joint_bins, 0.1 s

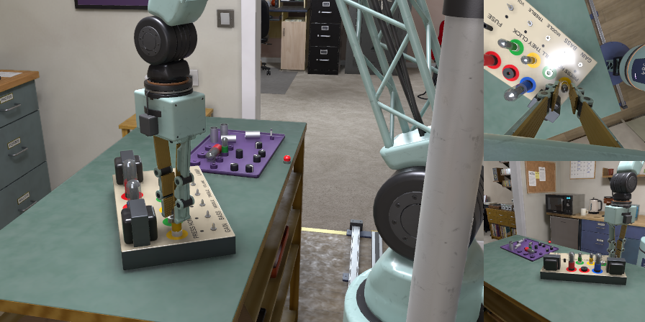R joints 2 18 135 0 26 101, 526 -16 110, 0 0 -100, -97 24 0, 28. Torso joints 101. Base. Camera -98 750 595, 48 -80 -37, -86 -52 -1

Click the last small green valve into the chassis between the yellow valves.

131 125 124 128 135 128 41 128 128 128 128
